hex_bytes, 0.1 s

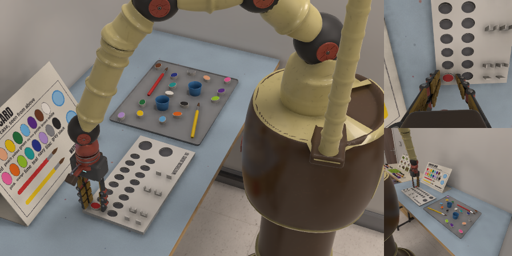R -270 1247 1127, 0 100 0, 91 0 -41, 42. Base. Camera 1284, 0 65 76, 100 -1 0

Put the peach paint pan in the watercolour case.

8178027A6800800800AE0800800800
